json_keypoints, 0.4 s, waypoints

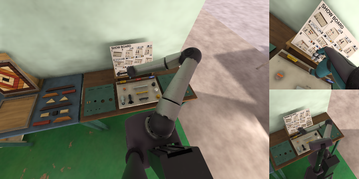R 566 75 1047, 7 -3 -100, 100 -1 7, 31, tips 15 24 124, 24 70 125, 6 69 125, -10 41 66, -21 39 59. Base. Head -12 60. Camera 8 140 1751, 49 -10 -87, -20 -98 0
{"arm": {"points": [557.6, 78.8, 1166.4, 540.8, 75.3, 1044.9, 591.7, 74.6, 1048.6], "thumb": [14.7, 23.5, 124.3], "index": [23.8, 69.9, 125.2], "middle": [6.2, 69.2, 124.9], "ring": [-10.1, 40.6, 66.2], "little": [-21.5, 39.0, 59.3]}, "base": [0.0, 0.0, 0.000], "head": [-0.201, 1.049]}

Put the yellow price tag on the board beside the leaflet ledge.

{"arm": {"points": [499.4, -78.6, 1169.8, 478.1, -80.8, 1049.0, 529.5, -81.3, 1050.9], "thumb": [14.7, 23.6, 124.3], "index": [24.2, 69.9, 125.2], "middle": [6.2, 69.3, 124.9], "ring": [-10.2, 40.7, 65.9], "little": [-21.3, 39.1, 59.1]}, "base": [0.0, 0.1, 0.000]}
